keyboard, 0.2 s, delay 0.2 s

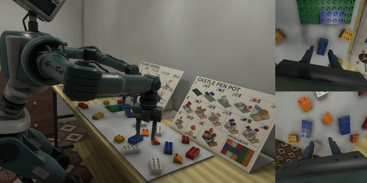R 59 372 735, 0 100 0, 97 0 -25, 48. L -18 385 1070, 0 100 -1, 95 0 32, 48. Base. Camera 441, 2 26 97, 100 -8 0

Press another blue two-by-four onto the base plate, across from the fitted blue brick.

R> d10 f1 s42 q4
